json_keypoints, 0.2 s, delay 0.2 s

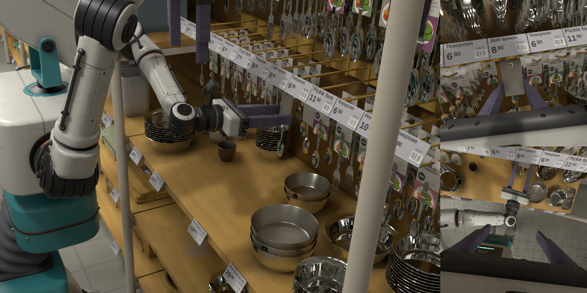R 346 -138 520, 0 0 -100, 0 -100 0, 128. L 596 -149 324, 99 -13 -8, -13 -99 0, 54. Camera -100 -1120 829, 42 79 -45, 88 -47 2
{"right": {"points": [346.2, -138.8, 639.8, 346.4, -64.4, 520.0, 346.1, -212.4, 519.6]}, "left": {"points": [477.3, -132.6, 333.7, 590.8, -185.5, 324.4, 600.8, -111.9, 324.3]}}

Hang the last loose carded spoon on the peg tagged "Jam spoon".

{"right": {"points": [346.1, -138.8, 639.8, 346.4, -64.4, 520.1, 346.1, -212.4, 519.6]}, "left": {"points": [498.0, -133.0, 326.9, 612.0, -183.5, 318.8, 621.4, -114.8, 318.8]}}
